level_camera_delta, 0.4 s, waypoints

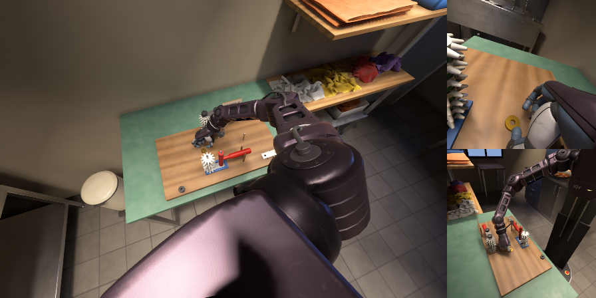R -98 671 367, -1 94 -34, -100 0 3, 19, tips 14 18 90, 14 61 91, 5 37 63, -8 34 56, -18 33 50. Base. Head -39 62. Camera 712, 0 88 47, 100 0 0

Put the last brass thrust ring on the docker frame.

R499523493500500500501t500500500i500500500m500500500r500500500l501500500 B500500500
